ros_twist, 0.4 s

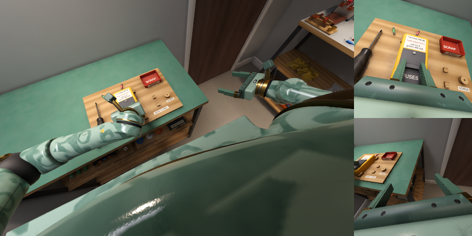R 350 -391 118, 82 35 -44, 40 -91 2, 110. L 453 56 74, 76 5 -65, 6 -100 0, 35. Camera 125 -26 536, 37 -18 -91, -44 -90 0

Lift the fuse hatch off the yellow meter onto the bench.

right_twist: {linear: {x: 0.000, y: 0.000, z: 0.000}, angular: {x: 0.00, y: 0.00, z: 0.00}}
right_gripper: {position: 0.110}
left_twist: {linear: {x: 0.000, y: 0.003, z: 0.011}, angular: {x: 0.00, y: 0.00, z: 0.00}}
left_gripper: {position: 0.025}
